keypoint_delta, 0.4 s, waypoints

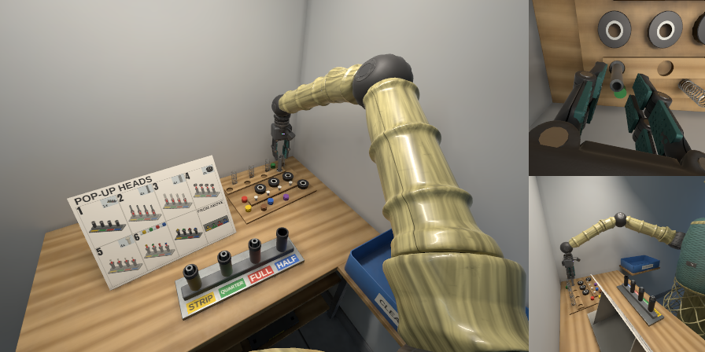R 74 596 908, 0 100 0, -96 0 -26, 36. Base. Camera 712, 0 63 78, 100 0 0

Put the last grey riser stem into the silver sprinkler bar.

R499511500471501491529500508 B500500500
